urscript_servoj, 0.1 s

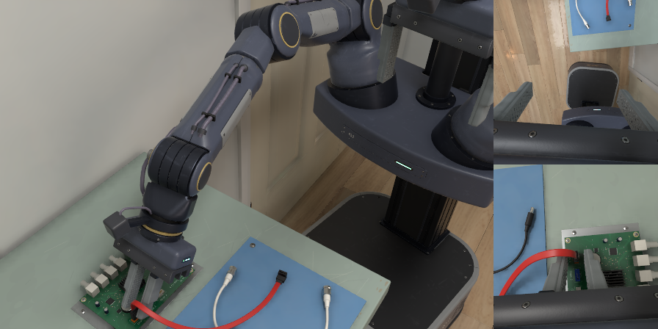R joints -14 79 8 27 -35 49 15, 789 -13 837, 53 10 -84, 18 -98 0, 21. L joints -19 22 1 57 -20 107 15, 469 194 1165, 0 0 -100, 0 -100 0, 110. Torso joints 435. Camera 953 400 1488, -51 -54 -67, -72 69 0
servoj([-0.2433, 1.3743, 0.1316, 0.4794, -0.6183, 0.8503, 0.2660]) # right
rq_move(207) # right
servoj([-0.3387, 0.3787, 0.0107, 0.9927, -0.3490, 1.8757, 0.2618]) # left
rq_move(0) # left
set_torso([0.435])

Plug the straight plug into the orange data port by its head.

servoj([-0.2465, 1.2989, 0.1208, 0.5929, -0.6251, 0.8150, 0.3036]) # right
rq_move(188) # right
servoj([-0.3390, 0.3782, 0.0108, 0.9935, -0.3490, 1.8754, 0.2621]) # left
